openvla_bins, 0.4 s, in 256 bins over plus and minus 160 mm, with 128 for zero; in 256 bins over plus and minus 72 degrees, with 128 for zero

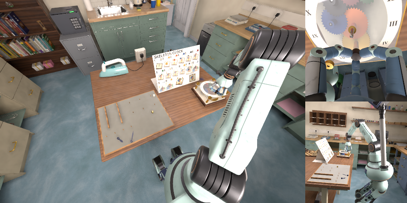R 481 -71 769, 0 58 82, 94 27 -20, 17, tips 0 -17 132, 15 8 131, -14 8 132. Base. Head -24 55. Camera 679, 0 -57 -82

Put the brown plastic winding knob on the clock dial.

127 131 133 128 128 128 4 128 128 128 128 128 128 128 128 128 128 128 128 128 128
